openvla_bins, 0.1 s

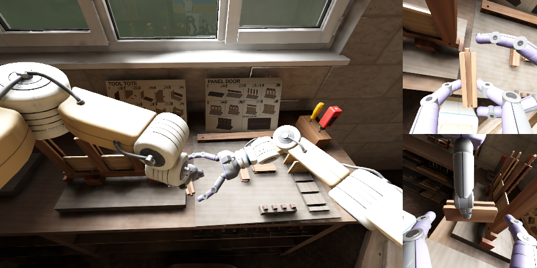R -19 141 562, -90 38 19, -27 -86 43, 124, tips 0 -70 146, 0 70 147. L -43 150 551, 10 37 92, 95 -30 2, 19, tips 0 16 145, 0 -19 146. Base. Head 0 46. Camera 715, 0 -69 -72

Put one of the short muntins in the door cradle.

133 126 127 128 128 128 249 128 128 128 128 128 128 127 125 126 128 126 123 8 128 128 128 128 128 128 128 128 128 128 128
